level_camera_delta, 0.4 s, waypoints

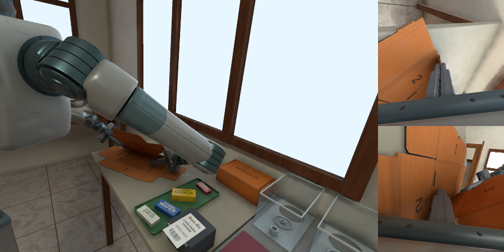R -174 541 930, -83 42 38, -38 -91 17, 0. L -389 521 1091, 72 67 17, 39 -59 71, 2. Base. Camera 556, 2 31 95, 100 -7 0

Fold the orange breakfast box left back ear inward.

R498519499497501494500 L507496509467495513498 B500500500
